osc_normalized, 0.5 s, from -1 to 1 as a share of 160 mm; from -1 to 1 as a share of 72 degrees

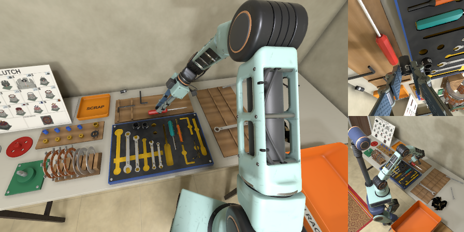R 447 370 101, -27 53 -81, -89 -47 0, 22. Base. Camera -9 157 679, 58 18 -80, 30 -96 0

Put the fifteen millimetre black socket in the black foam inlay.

[-0.340, 0.023, -0.114, 0.195, 0.101, -0.004, 0.80, 0.000, 0.000, 0.000]
